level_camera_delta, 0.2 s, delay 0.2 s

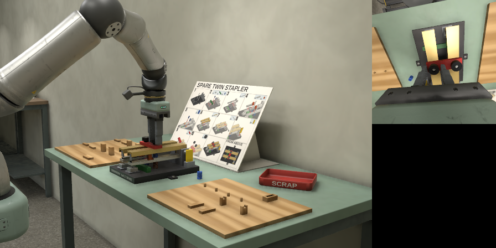R -95 261 1338, 1 100 0, -51 0 86, 34. Base. Camera 373, 0 16 99, 100 0 0

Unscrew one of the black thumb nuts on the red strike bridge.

R498500499500530501500 B500500500
